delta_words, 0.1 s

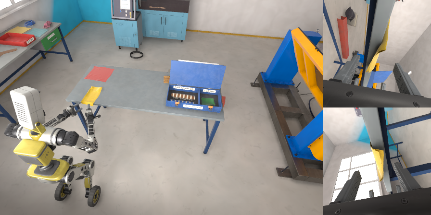R -719 1386 1272, -31 3 95, -1 100 -3, 68. L -825 1387 1291, 61 3 79, 1 -100 4, 70. Base. Camera 1386, 2 73 68, 100 -2 0

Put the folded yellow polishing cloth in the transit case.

R right 4 down 1 away 19 tipaway 0 L right 8 down 1 away 19 tipaway 0 B500500500
